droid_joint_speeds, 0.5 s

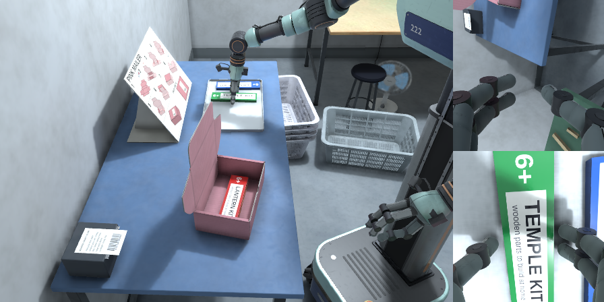R joints 4 49 48 55 -62 85, 362 -669 21, 9 -5 -99, -47 -88 0, 66, tips 0 -42 146, 12 41 146, -12 41 146. L joints -36 22 133 23 -45 -7, 397 224 186, 72 -26 -64, -61 22 -77, 28, tips 0 23 146, 12 -22 147, -12 -22 147. Torso joints 828. Base. Camera 897 583 877, -28 -71 -65, -92 39 -2

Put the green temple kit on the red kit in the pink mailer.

[0.01, -0.01, -0.01, -0.02, 0.00, 0.00, 0.63, 0.000, 0.022, 0.000, 0.000, -0.022, 0.000, 0.000, -0.023, 0.001, 0.00, 0.00, 0.00, 0.00, 0.00, 0.00, 0.78, 0.000, 0.000, 0.000, 0.000, 0.000, 0.000, 0.000, 0.000, 0.000, 0.000, 0.000, 0.000, 0.000]
